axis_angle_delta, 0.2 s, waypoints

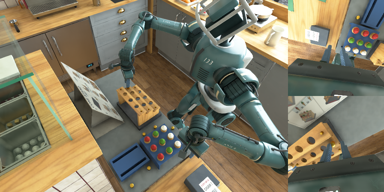R 496 -125 153, 6 1 -100, 7 -100 -1, 29. L 328 390 217, 1 0 -100, 41 -91 0, 29. Base. Camera 574 653 966, -14 -62 -77, -97 24 -1

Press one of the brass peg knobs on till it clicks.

right position: 0.1 -0.6 -0.4; rotation: 0.08 1.00 0.00 3.2
left position: 0.0 0.0 0.0
base: 0.0 0.0 0.0
